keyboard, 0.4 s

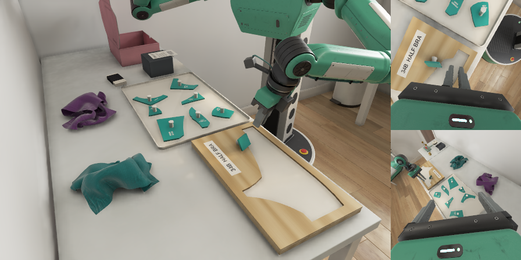R -132 119 1084, -4 64 -77, -99 7 10, 110. L 163 423 661, -23 94 24, 72 0 70, 13. Base. Camera 501, -2 56 83, 100 3 0

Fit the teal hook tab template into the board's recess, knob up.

L> a13 r2 s4 k7 q1 l7 z19
